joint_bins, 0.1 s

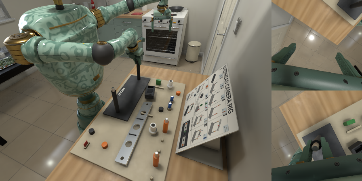R joints 89 -16 -96 82 -125 79 3, 341 225 168, 8 32 -94, 97 -25 -1, 23. L joints 113 71 -94 95 143 -133 3, 434 452 323, -1 7 -100, -94 -35 -1, 110. Torso joints 396. Base. Camera 677 -558 632, -33 69 -64, 92 38 -5

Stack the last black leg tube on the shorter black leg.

127 128 127 127 128 127 128 27 128 128 128 128 128 128 128 255 128 128 128 128
